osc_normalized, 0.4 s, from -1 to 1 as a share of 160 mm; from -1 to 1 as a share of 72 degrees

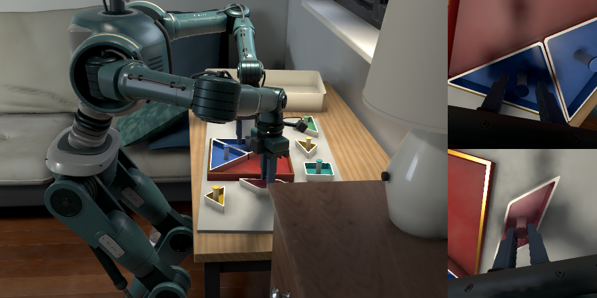R 421 -156 55, 0 -1 -100, 49 -87 1, 17. L 372 80 54, 0 0 -100, -98 -19 0, 41. Base. Camera 340 -1382 695, -2 91 -42, 100 3 1

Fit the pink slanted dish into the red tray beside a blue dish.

[0.000, 0.005, 0.082, 0.000, 0.000, -0.007, 0.99, 0.007, 0.010, 0.197, 0.000, 0.000, 0.000, 0.26, 0.000, 0.000, 0.000]
